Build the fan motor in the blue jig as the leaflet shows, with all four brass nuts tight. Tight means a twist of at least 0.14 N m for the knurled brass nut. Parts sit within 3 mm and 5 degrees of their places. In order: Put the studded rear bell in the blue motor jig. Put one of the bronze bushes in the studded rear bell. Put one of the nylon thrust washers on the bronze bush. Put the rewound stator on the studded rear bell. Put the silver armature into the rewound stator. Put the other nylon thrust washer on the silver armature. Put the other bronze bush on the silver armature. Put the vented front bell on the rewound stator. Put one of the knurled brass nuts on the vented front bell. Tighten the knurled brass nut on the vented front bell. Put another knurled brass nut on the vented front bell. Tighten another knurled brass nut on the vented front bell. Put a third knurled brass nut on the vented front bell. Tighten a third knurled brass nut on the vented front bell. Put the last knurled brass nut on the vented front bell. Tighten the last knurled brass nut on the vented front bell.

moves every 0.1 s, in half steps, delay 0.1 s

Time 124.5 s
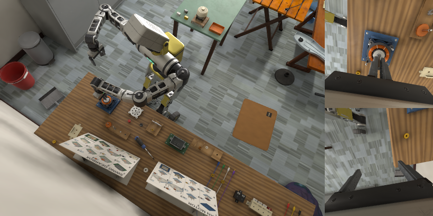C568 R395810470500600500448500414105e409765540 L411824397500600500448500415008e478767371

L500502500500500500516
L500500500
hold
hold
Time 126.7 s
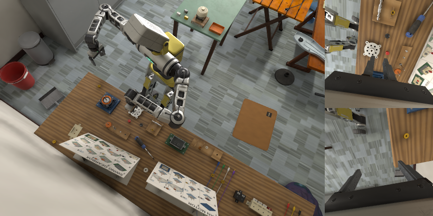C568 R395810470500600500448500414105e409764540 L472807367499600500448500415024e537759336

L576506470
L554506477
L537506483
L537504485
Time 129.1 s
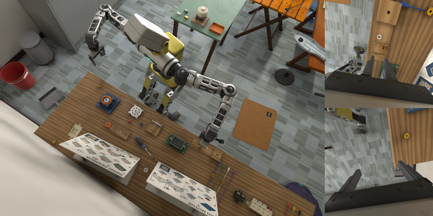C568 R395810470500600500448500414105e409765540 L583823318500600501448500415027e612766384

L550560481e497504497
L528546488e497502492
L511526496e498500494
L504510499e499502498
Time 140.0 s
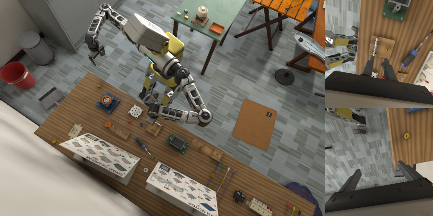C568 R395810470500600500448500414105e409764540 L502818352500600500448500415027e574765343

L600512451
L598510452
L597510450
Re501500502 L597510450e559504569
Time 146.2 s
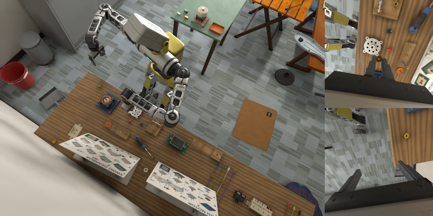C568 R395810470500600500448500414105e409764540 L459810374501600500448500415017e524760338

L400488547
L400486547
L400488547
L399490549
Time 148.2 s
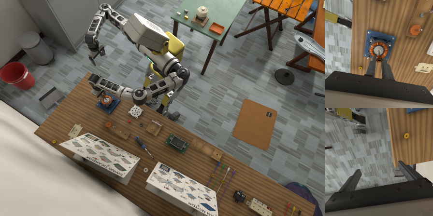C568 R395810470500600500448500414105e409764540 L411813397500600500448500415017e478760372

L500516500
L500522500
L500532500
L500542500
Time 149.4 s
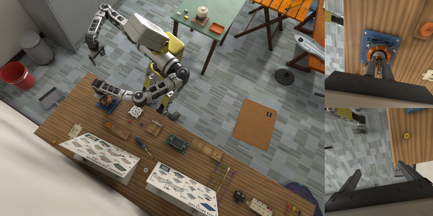C568 R395810470500600500448500414105e409764540 L411828397500600500448500415027e478768372

hold
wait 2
R515504482 L500476500
R531508460 L500450500
R548510437500502500500 L501422497
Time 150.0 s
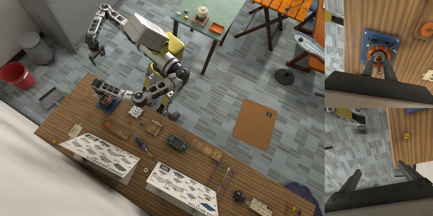C568 R397811468500600500448500414105e407762537 L411825397500600500448500415027e478766372

R560514422e455448431 L504406494
R566516414e453438412 L517404482
R566514414498502501500 L535416465
R568514413 L555446443
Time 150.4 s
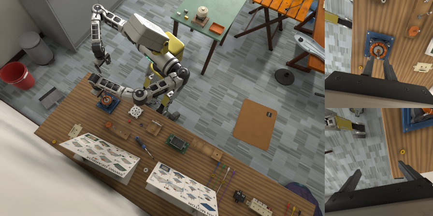C568 R410814451500600501448500415105e397751519 L413806394500600500448500415027e481756367

R567514412 L567474429500500500503
R567516412499502498500 L573492422
R567516412e493474369 L575498422
R567516412497502499500e505478372 L575502424
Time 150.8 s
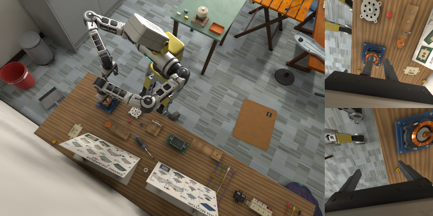C568 R422817435500600501447501415105e393745499 L425801381499600500448499415030e492754355

R567516412498502501500 L575500424
R564514410498502501500 L573500424
R564514410 L573500422501500497503
R567516412497502499500 L575500422
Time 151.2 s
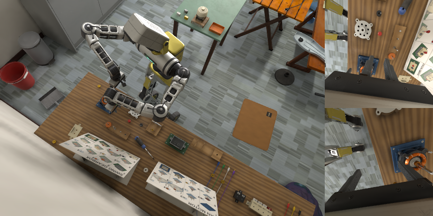C568 R437820417500600501445500416105e396743471 L441801365499600500448500415030e510756343

R567516412e547508397 L575500422
R565516412498502501500 L573500424
R566518414500502500500 L573500424
R563528417 L573502422
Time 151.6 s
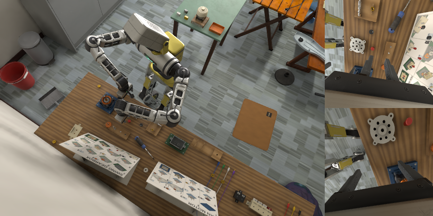C568 R453824396500600501444500417105e409746444 L459801347500600500448500415033e532758337

R556538422498502501500 L573508422
R543538441 L568524428
R527532461 L563538436
R510520480 L547542452498500501500
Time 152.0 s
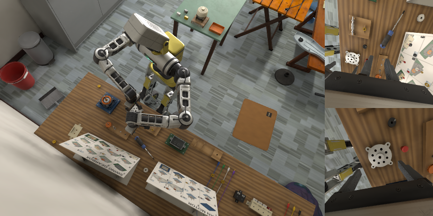C568 R463831382500600501443501418105e418752433 L473803332500600501448501415033e544760336

R502508493 L528536471
L513520487
L503506497
hold
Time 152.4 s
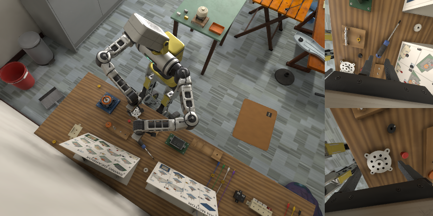C568 R465833380500600500443500418105e420754431 L480810325500600500448500415033e551763336

hold
R498520501
R497542499
R499550498
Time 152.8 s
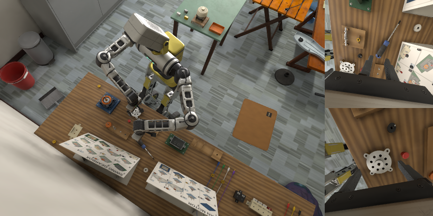C568 R464836380499600500443500418105e420755431 L480810325500600500448500415033e551763336

R500546500
R500538500
R500526500
R500514500
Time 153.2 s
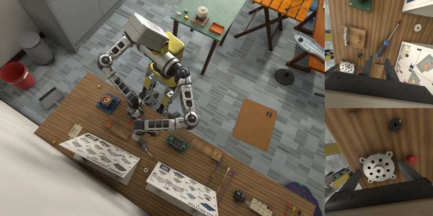C568 R464846380500600500443500418105e421761430 L480810325500600500448500415033e551763336

hold
hold
R500498500499500498460
R500498500499500498460
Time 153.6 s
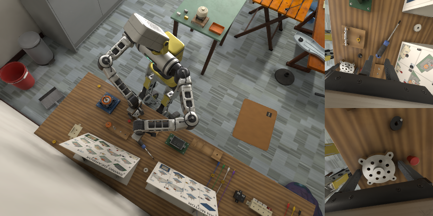C568 R464846380500600500443500418103e422762429 L480810325500600500448500415033e551763336

R500500500500500500460
R500500500500500500490
R500500500500500500490
R500500500500500500490
hold
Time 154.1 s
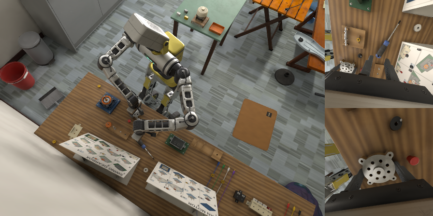C568 R464846380500600500443500418084e421762430 L480810325500600500448500415033e551763336

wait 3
R500478500
R498454501
R489428504
R475412508e479444526
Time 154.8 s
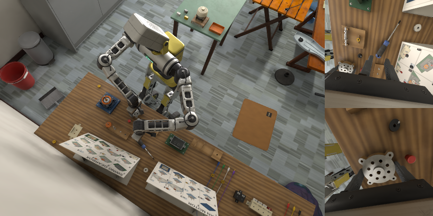C568 R464842380500600500443500418084e421759430 L480810325500600500448500415033e551763336

R458410512e471444538 Le501494497
R443420519502498499500e463454546
R428436525
R416448527500498500500
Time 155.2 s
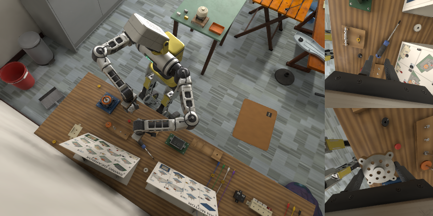C568 R456824382500600500444500417084e414748438 L480810325500600500448500415033e551762336

R410458528500496500500
R407462530
R407464530501498502500
R407466530501498502500
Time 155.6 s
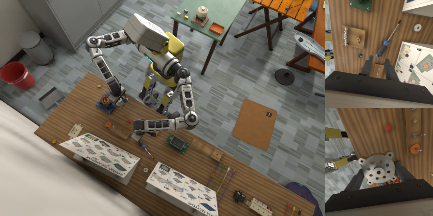C568 R437814389501600500446500416084e405744452 L480810325500600500448500415033e551762336

R409478529500496500500
R410490528
R428502525501498502500e485500537
R451510517
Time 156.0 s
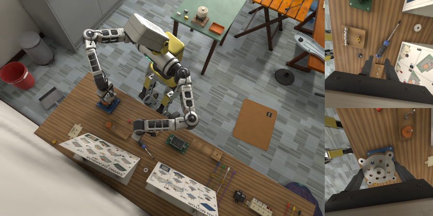C568 R418809395501600499447500415084e398744464 L480810325500600500448500415033e551762336

R477508508
hold
hold
hold
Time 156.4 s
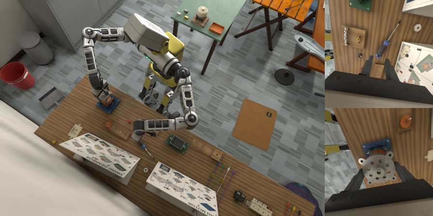C568 R411810397500600500448500415084e397745467 L480810325500600500448500415033e551762336

hold
R499508498
R499516498499498498500
R500522500
R500522500
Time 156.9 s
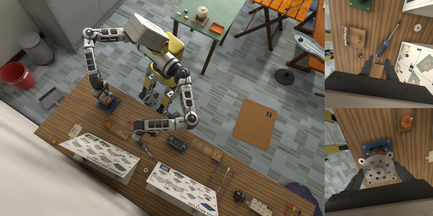C568 R411813397500600500449500414084e397746467 L480810325500600500448500415033e551762336

R500522500
R500518500
R500516500
R500516500
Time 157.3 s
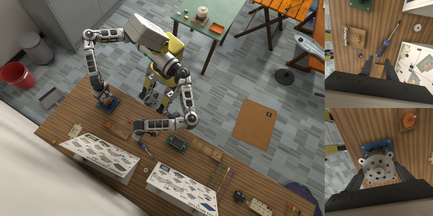C568 R411817397500600500449500414084e396748466 L480810325500600500448500415033e551762336

R500518500
R500520500
R500522500
R501520502
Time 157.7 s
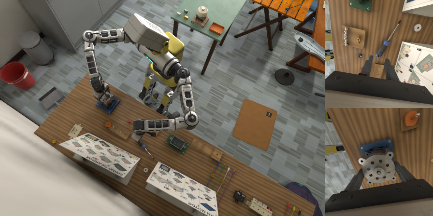C568 R411822397500600500449500414084e396750466 L480810325500600500448500415033e551762336

R500516500
R500514500
R500514500
R500516500
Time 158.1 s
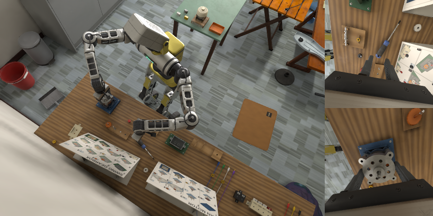C568 R411825397500600500449500414084e396752465 L480810325500600500448500415033e551762336

R502516499
R500518500
R500518500
R500518500
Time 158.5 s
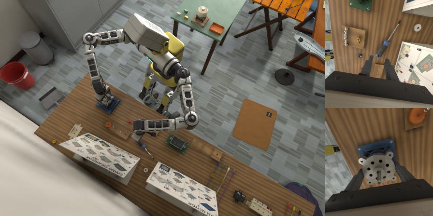C568 R411829397500600500449500414084e396753465 L480810325500600500448500415033e551762336

R500512500
R500504500500500500518
hold
hold
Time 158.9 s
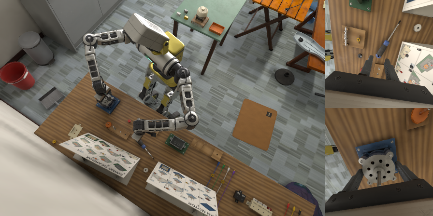C568 R411831397500600500449500414102e396755464 L480810325500600500448500415033e551762336

hold
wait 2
R500478500
R498456505500500500485
R485448524500494500500
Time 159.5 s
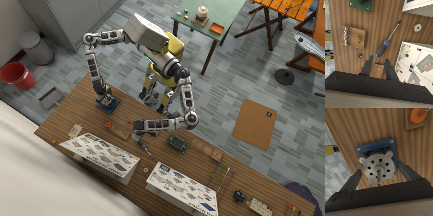C568 R411826397500600500449500414088e395753466 L480810325500600500448500415033e551762336

R470458548502486499477 L500500500
R458482569502480499500e485486573
R452508582500476500479
R448522588500476500500
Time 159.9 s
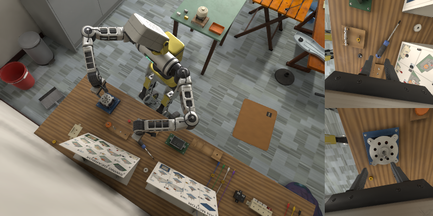C568 R404821408500600500458500409051e393750475 L480810325500600500448500415033e551762336

R448528588500476500491
R452536582500478500500
R459546571500480500500
R469544553502486499500
